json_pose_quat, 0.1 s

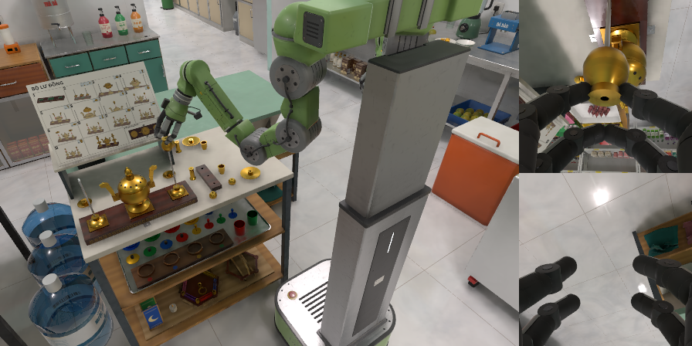R 390 -464 233, 22 -10 -97, 42 91 0, 45, tips 18 -31 147, 18 31 147, -18 30 147, -18 -31 147. L 458 484 286, 15 55 -82, -97 23 -3, 18, tips 19 16 146, 18 -18 147, -18 -6 141, -18 5 141. Base. Camera -589 724 901, 68 -41 -61, -53 -85 -3
{"right": {"position": [0.390, -0.464, 0.233], "rotation": [0.120, 0.213, 0.969, -0.027], "gripper": 0.045, "thumb": [0.018, -0.031, 0.147], "index": [0.018, 0.031, 0.147], "middle": [-0.018, 0.030, 0.147], "ring": [-0.018, -0.031, 0.147]}, "left": {"position": [0.458, 0.484, 0.286], "rotation": [0.243, -0.596, 0.745, 0.175], "gripper": 0.018, "thumb": [0.019, 0.016, 0.146], "index": [0.018, -0.018, 0.147], "middle": [-0.018, -0.006, 0.141], "ring": [-0.018, 0.005, 0.141]}, "base": [0.000, 0.000, 0.000]}

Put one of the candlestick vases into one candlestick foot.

{"right": {"gripper": 0.046, "middle": [-0.018, 0.031, 0.147], "ring": [-0.018, -0.032, 0.147]}, "left": {"position": [0.459, 0.483, 0.282], "gripper": 0.003, "thumb": [0.019, -0.003, 0.137], "index": [0.018, 0.013, 0.131], "middle": [-0.018, 0.008, 0.134], "ring": [-0.018, -0.008, 0.134]}}
